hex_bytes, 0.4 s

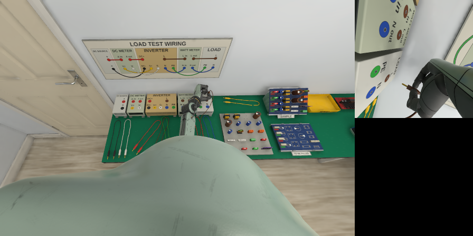R 219 749 604, 88 32 34, -36 -1 93, 0, tips 24 44 129, 25 67 131, 8 55 74, -14 53 66. Base. Head 15 61. Camera 888, 0 88 48, 100 0 0

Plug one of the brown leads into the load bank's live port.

8B87FA84E80578F794FFF7FD7FC80C80080080080080080F8007F280E800800800800800
